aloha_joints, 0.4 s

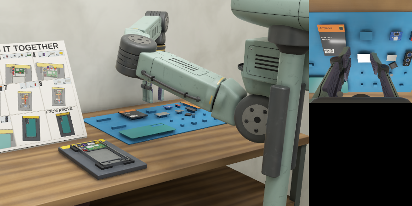R joints -17 104 86 76 77 98 130, 776 -219 73, -1 0 -100, -17 -99 0, 41. Torso joints 617. Base. Camera -332 943 477, 67 -70 -26, -72 -70 3
[-0.302, 1.817, 1.498, 1.322, 1.343, 1.708, 2.266, 0.34, 0.617, 0.000, 0.000, 0.000]

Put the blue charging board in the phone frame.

[-0.046, 1.795, 1.552, 1.022, 1.386, 1.700, 2.311, 0.35, 0.617, 0.000, 0.000, 0.000]
